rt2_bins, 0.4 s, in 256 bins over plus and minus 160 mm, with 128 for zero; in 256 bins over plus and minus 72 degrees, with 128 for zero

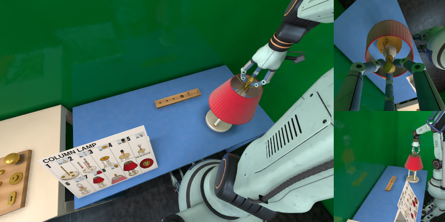R 282 -253 389, 0 0 -100, -51 86 0, 23, tips 0 -20 146, 16 10 146, -16 9 146. Base. Head -18 61. Camera 35 189 793, 46 -15 -87, -31 -95 0

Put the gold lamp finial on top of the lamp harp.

0 128 129 120 128 128 128 241 128 128 128 128 128 128 128 128 128 128 128 128 128 128
